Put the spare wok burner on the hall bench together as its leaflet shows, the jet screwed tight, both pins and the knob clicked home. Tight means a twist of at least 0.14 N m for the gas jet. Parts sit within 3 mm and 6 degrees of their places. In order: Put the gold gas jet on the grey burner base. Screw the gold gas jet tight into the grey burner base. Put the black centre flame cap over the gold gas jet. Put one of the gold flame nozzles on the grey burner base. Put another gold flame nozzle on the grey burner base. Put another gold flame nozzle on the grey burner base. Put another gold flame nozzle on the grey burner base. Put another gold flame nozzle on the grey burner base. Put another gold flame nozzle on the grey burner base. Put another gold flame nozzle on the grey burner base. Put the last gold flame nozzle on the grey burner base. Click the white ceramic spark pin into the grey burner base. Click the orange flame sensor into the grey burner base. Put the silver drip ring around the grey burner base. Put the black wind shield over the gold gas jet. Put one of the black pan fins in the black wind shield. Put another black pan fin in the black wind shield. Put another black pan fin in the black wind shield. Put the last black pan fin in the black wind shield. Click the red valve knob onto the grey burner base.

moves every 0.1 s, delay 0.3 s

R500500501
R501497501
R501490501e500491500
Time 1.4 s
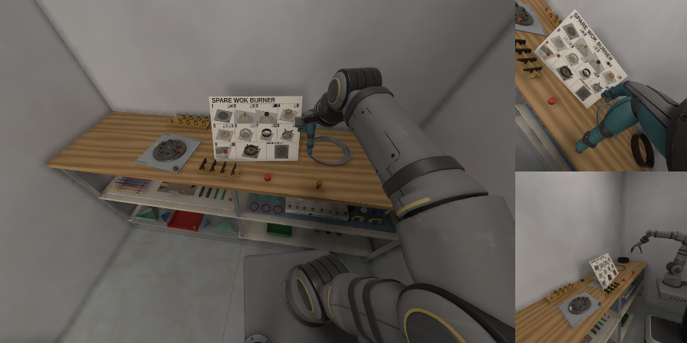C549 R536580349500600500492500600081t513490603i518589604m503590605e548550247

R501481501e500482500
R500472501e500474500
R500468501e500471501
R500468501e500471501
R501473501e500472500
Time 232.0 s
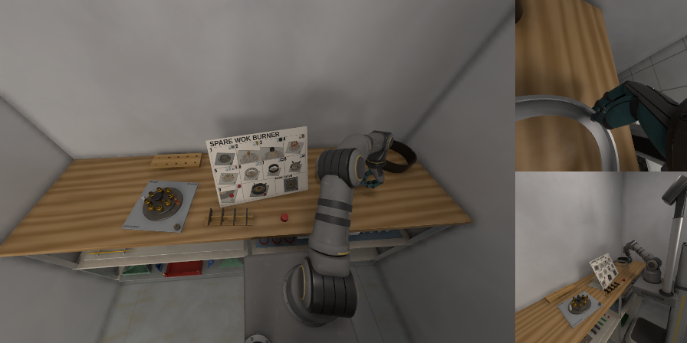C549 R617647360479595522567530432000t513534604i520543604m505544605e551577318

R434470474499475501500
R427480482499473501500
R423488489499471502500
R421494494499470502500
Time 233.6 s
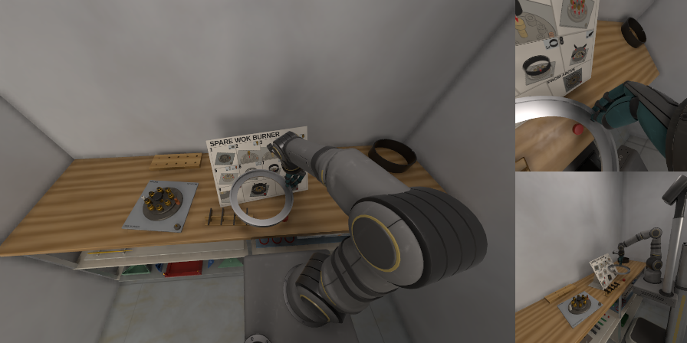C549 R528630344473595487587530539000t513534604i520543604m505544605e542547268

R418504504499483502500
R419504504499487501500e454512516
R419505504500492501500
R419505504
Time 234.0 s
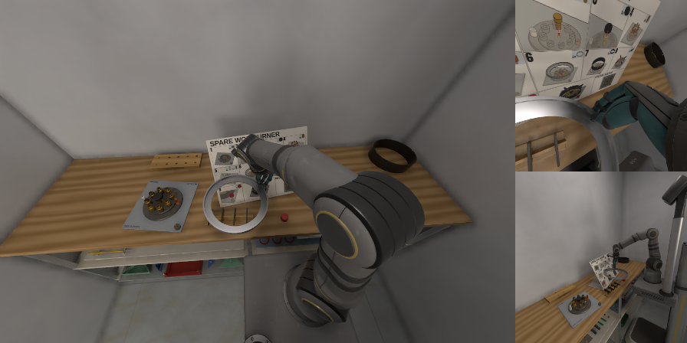C549 R502631345477595481574530560000t513534604i520543604m505544605e533548273

R427511503
R441521502i495483490
R460524501
R479518501
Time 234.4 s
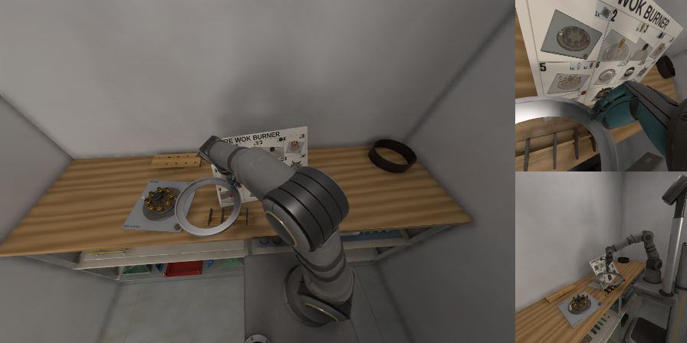C549 R476633347479596479569530566000t513534604i520543604m505544605e518552279

hold
hold
R501500501499500502500
hold
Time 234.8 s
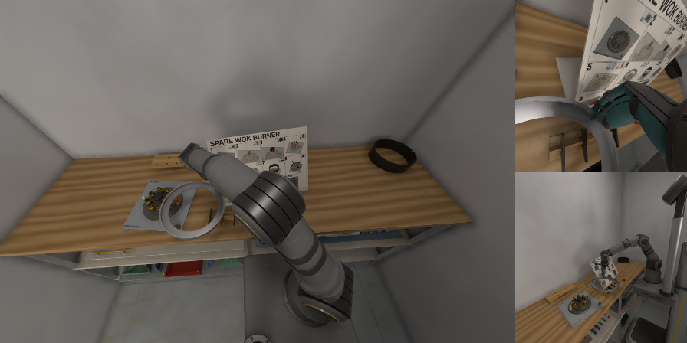C549 R463640347479596479569530566000t513534604i520542604m505544605e507559282

R501499501
hold
hold
B500508500
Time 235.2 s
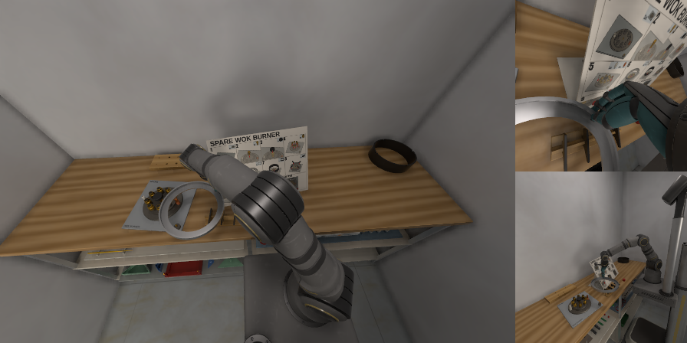C549 R463640347478595479568531566000t513534604i520542604m505544605e506559283

B500522500
B501537501
B501549501
B501557501
B501560501
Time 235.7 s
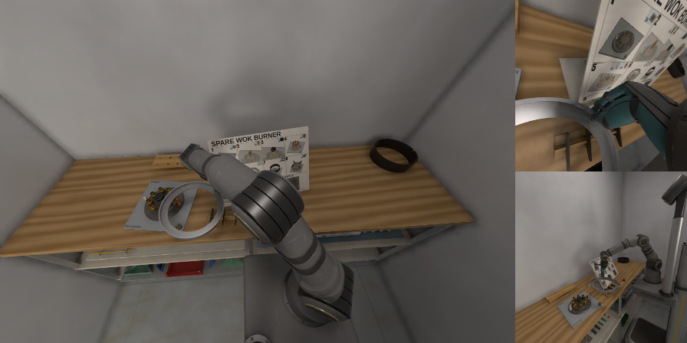C549 R462640347478595479568531566000t513534604i520542604m505544605e505559283

B501558502
B500552501
B500542501
B500528501
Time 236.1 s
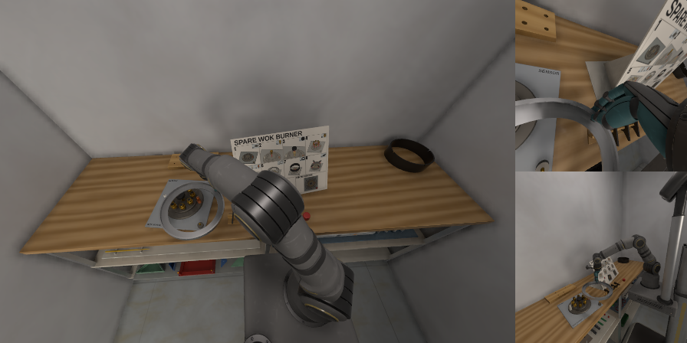C549 R463640347478595479568531566000t513534604i520542604m505544605e506559283

Rt505541469i495484491 B501512500
hold
hold
hold
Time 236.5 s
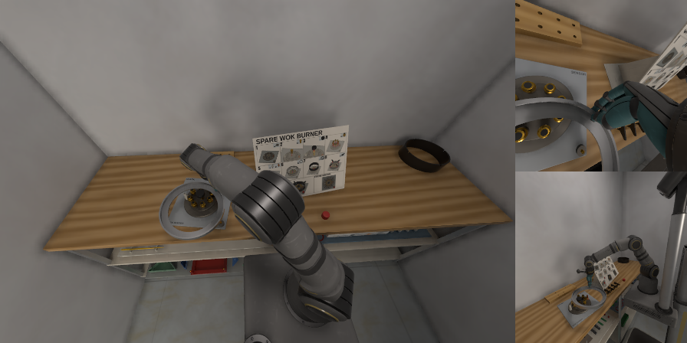C549 R464640347478595479568530566000t513534604i520542604m505544605e508559283

hold
hold
hold
R500499511499501500500
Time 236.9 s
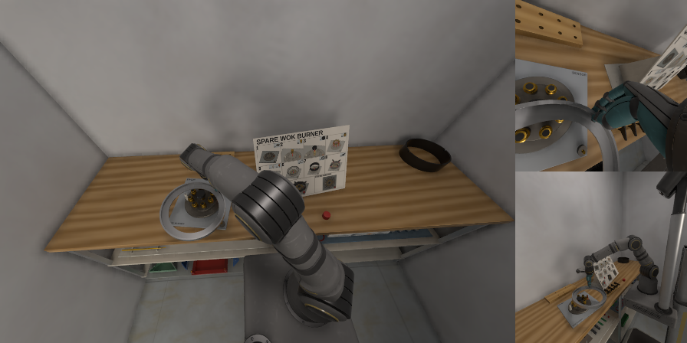C549 R463640347478595479568531566000t512534604i519542604m505544605e506559283

R500499522499501499500
R499500535498502498500
R499503544497504497500
R498512549496505495500
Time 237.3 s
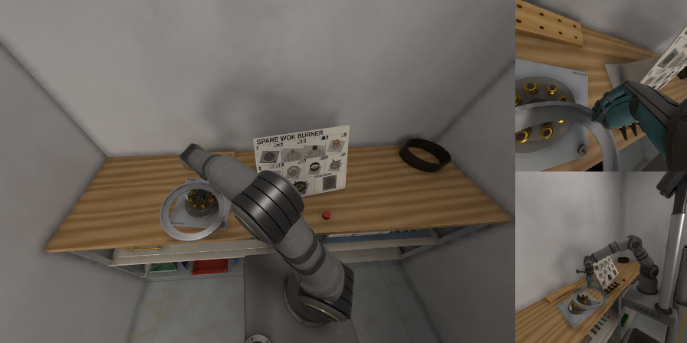C549 R463640347478595479568531566000t511534604i519542604m505545605e506560283

R498524549496506494500t508540470m498477484
R498537540496506494500
R499544528496505495500
R500545515497504496500
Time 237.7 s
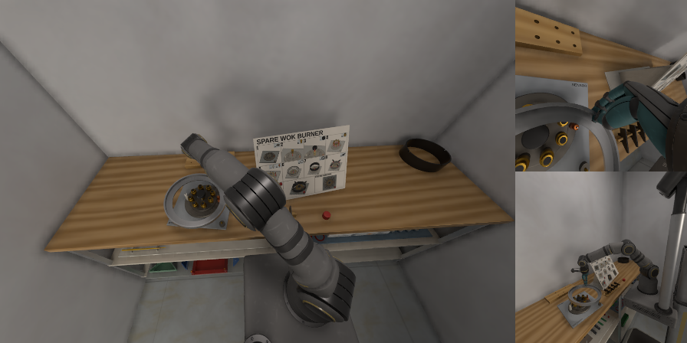C549 R462641360481596477572529563000t511534603i519542604m505545605e500568292

R501541507497504497500
R501533503
R501525501
R500515501
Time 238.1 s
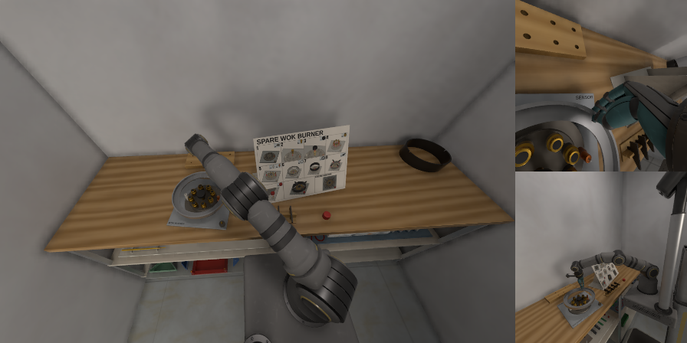C549 R461654370487596474578526557000t511534603i519542604m505544605e495586304

R501507500
R501502500
Rt509541469
hold
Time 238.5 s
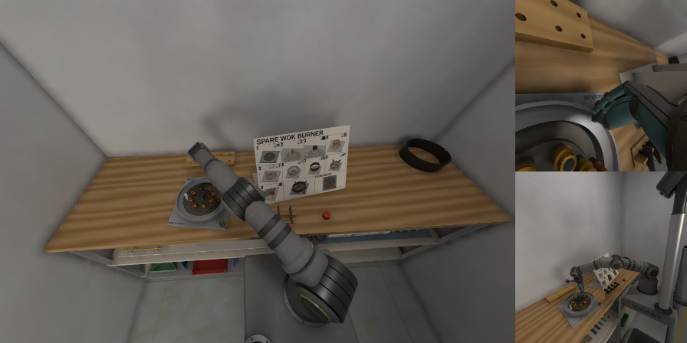C549 R461664371488596473580525555000t511534604i519542604m505544605e494593306

hold
R500499500500500500500
R500500501501500499500
R500502501
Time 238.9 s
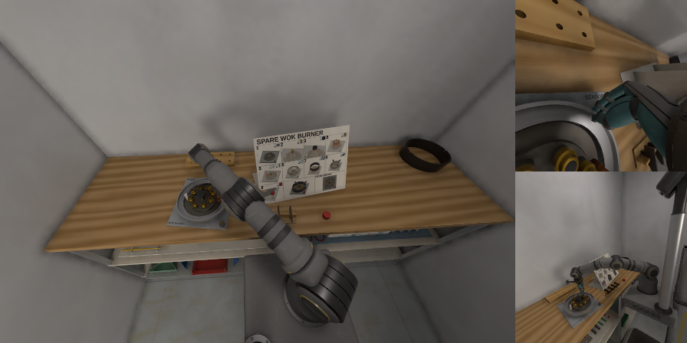C549 R461665371488596473579526555000t511534604i519542604m505544605e494593306

R500505500
R500508500
R500510500
R501508500
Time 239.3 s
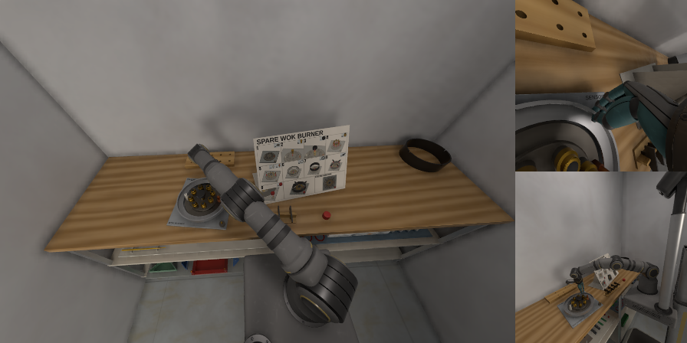C549 R461665371489596474580524555000t512534604i519542604m505544605e493594306

hold
hold
hold
hold
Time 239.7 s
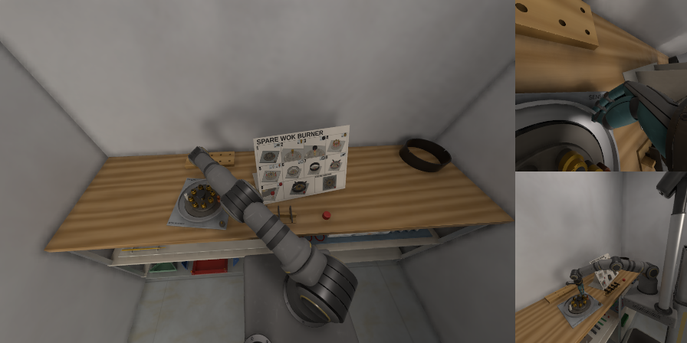C549 R461668371489596474580524555000t511534604i519542604m505544605e493595306

R501500500500500500500t504524488i498492496m499487493
Rt500501500i500499500m500499500
Rt500499500i500501500m500501500
Rt500499500i500501500m500502500
Rt500499499i500502499m500502499
Rt500498500i500503500m500503500
Rt501495500i500508501m500506500
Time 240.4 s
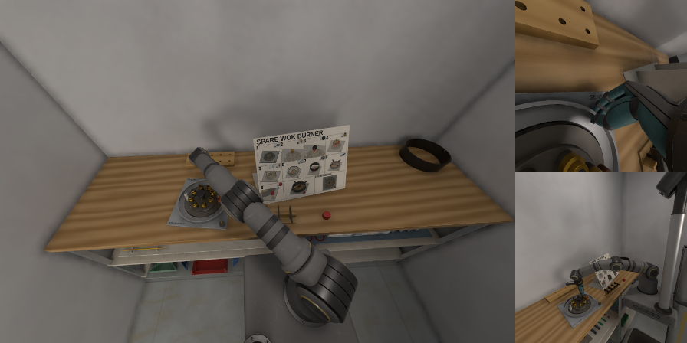C549 R461668372489596475580523555001t511531604i520544604m505546606e493595306

R501499500i500508501
hold
Ri501506501
R501490500500502500500
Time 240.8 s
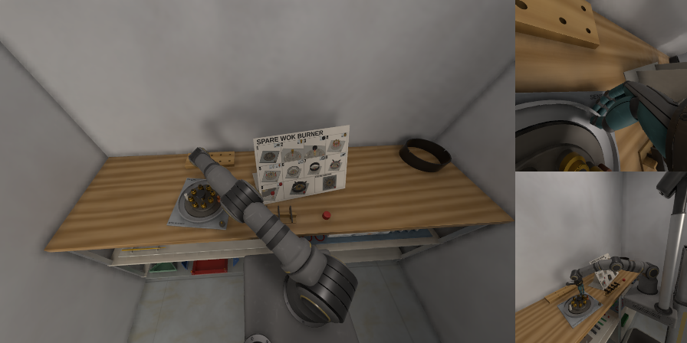C549 R461669372489596474580524555009t512528604i519548604m505550605e493596307

R501474500500505500500i501505502
R504455499500509501500i500502501
R510440495500513501500i500499500
R522437488501517501500i500498500
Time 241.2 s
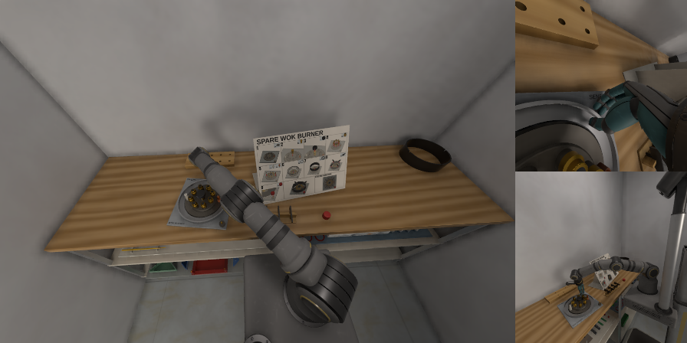C549 R461667371489596474580524555015t512526604i520554605m505552605e493595306

R537444478501520501500i500498500
R551457470501522501500
R562471464501524501500
R567482461501526501500
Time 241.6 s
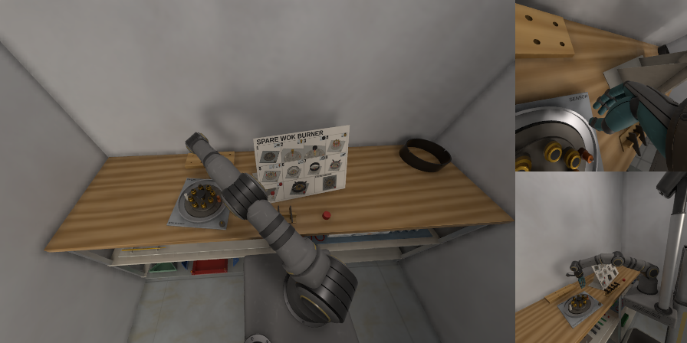C549 R465649370484596477587524542015t512526604i520554606m505552605e495587305

R570491459502527501500
R571496460502528501500
R573499463502529501500
R574500468502530501500
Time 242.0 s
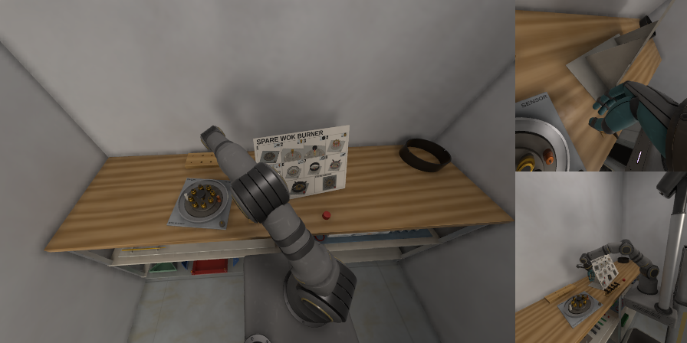C549 R483640359477596485595526518015t512526604i520553606m505552605e504567294

R576500475502531501500
R578500482502531500500
R579501490502531500500
R579501498502530499500
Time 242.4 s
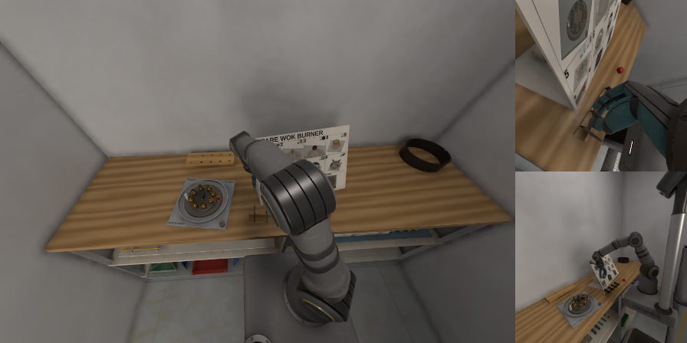C549 R506639348472596496595528488015t512526604i520553606m505552605e516555284

R578501506502529499500
R576500514502528499500
R574500521502527499500
R573500526502526499500
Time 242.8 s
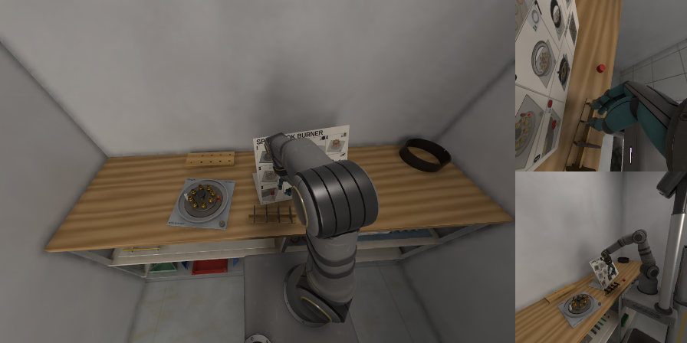C549 R531639345472596508586529457015t512526604i520553606m505552605e527550281

R572500530503525499500
R572500531503523499500
R571500532503521499500
R565506529502518499500
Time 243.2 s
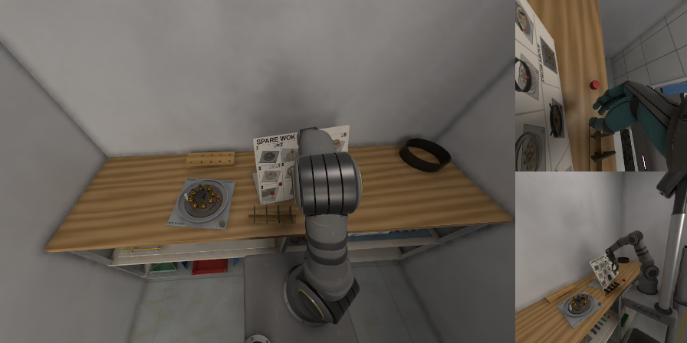C549 R555639352476596518569529434015t512526604i520553606m505552605e527553289

R553515525501514499500
R537519517501509499500
R520514510501505499500
hold
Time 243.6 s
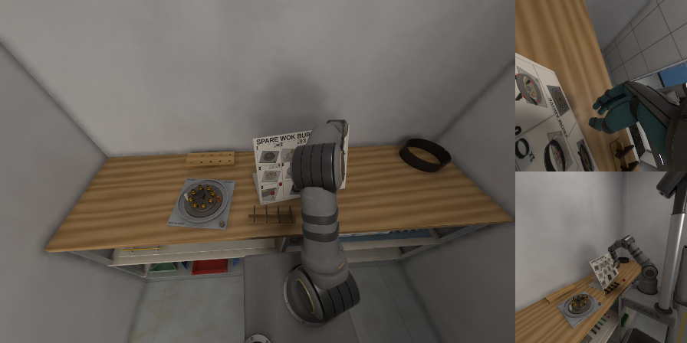C549 R577640362482595525552531420015t512526604i520553606m505552605e530562305

hold
hold
R500500500
hold
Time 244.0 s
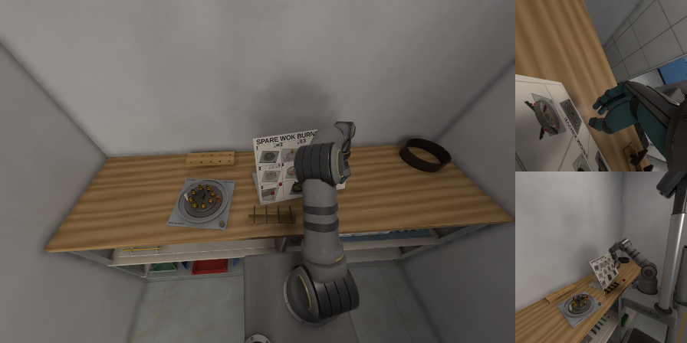C549 R584644366485595527547531417015t512526604i520553606m505552605e534568312

B500497500
B500491500
B500483500
B500475500
B500469500
B500463500
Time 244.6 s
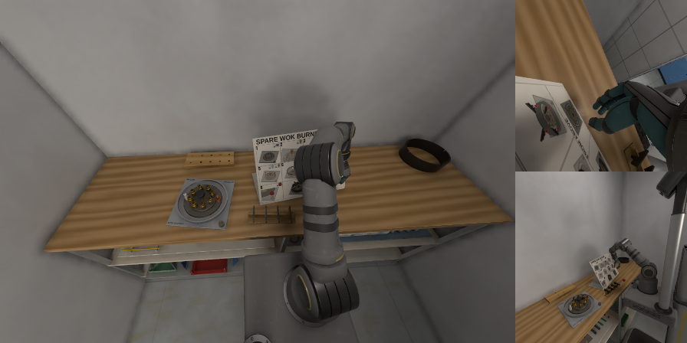C549 R584644366485595527547531417015t512526604i520553606m505552605e535568312

R501500500 B500456500
B500450500
B499445500
B499441500
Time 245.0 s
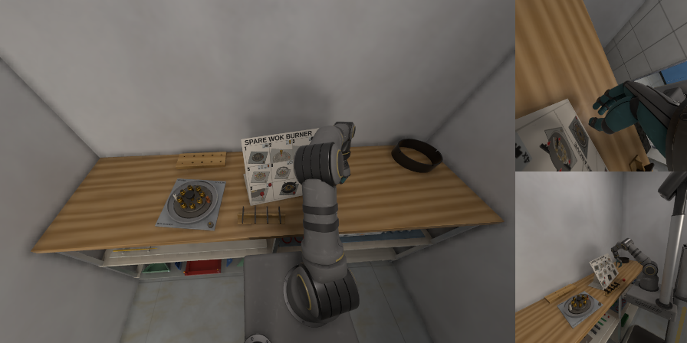C549 R584644366485595527547531417015t512526604i520553606m505552605e535568312

B500436500
B500433499
B500430499
B500427500
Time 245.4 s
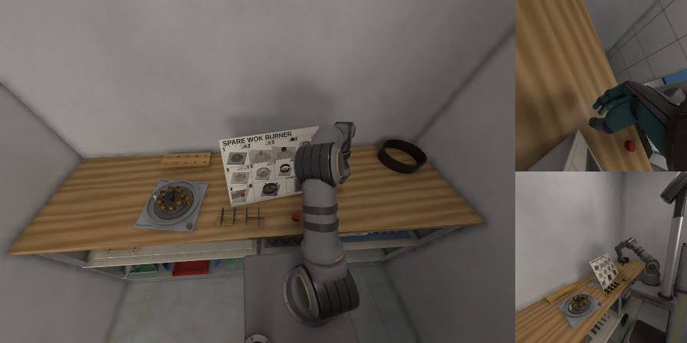C549 R584644366485595527547531417015t512526604i520553606m505552605e535568312

B500425500
B499425500
B499425500
B500425500
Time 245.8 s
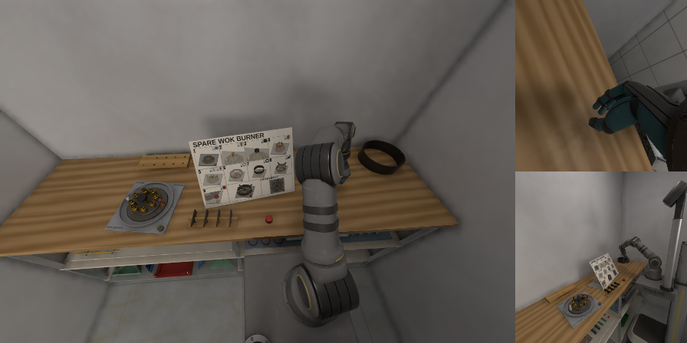C549 R584644366485595527547531417015t512526604i520553606m505552605e535568312

B500426500
B500429500
B500432499
B500434499
